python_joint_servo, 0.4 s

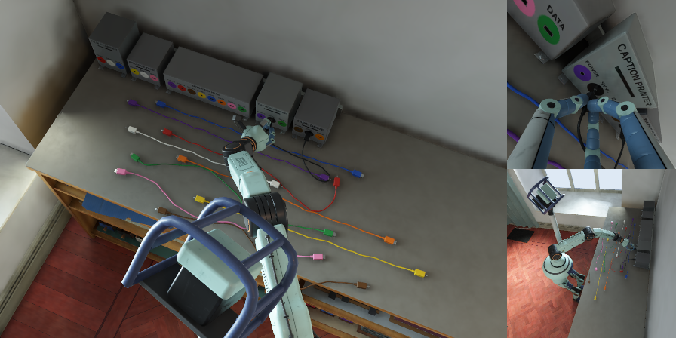R joints -36 65 61 85 -38 0, 711 352 877, 84 -12 -53, 13 -90 41, 5, tips 0 -14 146, 1 1 140, -12 11 147. Torso joints 286. Base. Camera -192 58 2512, 40 15 -90, 36 -93 0
arm.servo_j([-0.620, 1.142, 1.068, 1.479, -0.670, 0.008])
arm.gripper.move(0.005)
arm.move_thumb(0.000, -0.014, 0.146)
arm.move_index(0.001, 0.001, 0.140)
arm.move_middle(-0.012, 0.011, 0.147)
torso.move(0.286)
base.move(0.000, 0.000, 0.000)

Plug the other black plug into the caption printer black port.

arm.servo_j([-0.614, 1.157, 1.035, 1.500, -0.663, -0.022])
arm.gripper.move(0.007)
arm.move_thumb(0.000, 0.006, 0.134)
arm.move_index(-0.011, -0.006, 0.131)
arm.move_middle(0.014, -0.008, 0.127)
